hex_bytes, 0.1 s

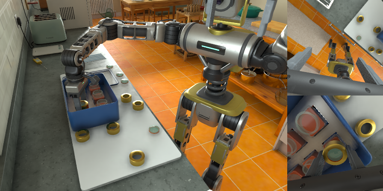R -261 516 725, 0 100 0, -8 0 -100, 51. L 206 134 499, 0 100 0, -74 0 67, 110. Base. Camera 615, 0 54 84, 100 1 0

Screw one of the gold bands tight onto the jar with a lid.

7F58068057FD800A87A0C800800800800800800000800800800
